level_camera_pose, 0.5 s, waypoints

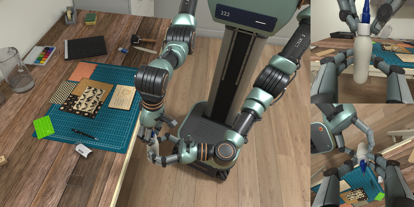R -7 644 433, 0 100 -3, -59 -2 -80, 18, tips 0 -18 145, 12 17 146, -12 18 146. L -5 715 430, -99 7 13, 13 1 99, 32, tips 0 25 145, 12 -24 146, -12 -25 146. Camera 833, 0 75 66, 100 0 0
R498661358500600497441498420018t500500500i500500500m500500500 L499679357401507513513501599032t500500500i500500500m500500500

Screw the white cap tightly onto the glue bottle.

R498661358501600499414500450004t500525487i500480491m500479491 L499679357401507512512500599018t500467484i500527489m500529489
